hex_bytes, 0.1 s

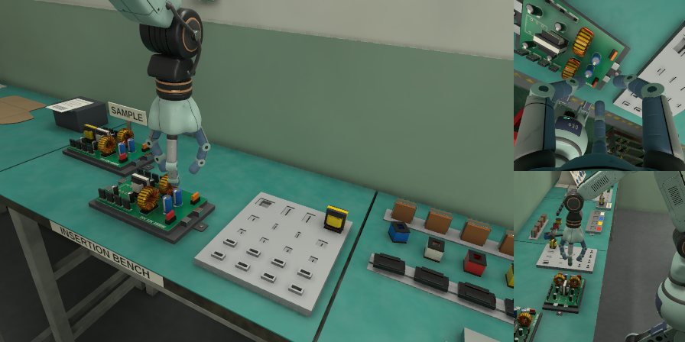R -134 324 574, -2 100 2, 89 3 -46, 47, tips 0 -32 146, 27 16 147, -26 16 146. Base. Camera 432, 3 48 88, 100 -6 0

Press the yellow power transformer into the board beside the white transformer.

8A293E7F47F87FF82EA92800800800800800800800800800800800800
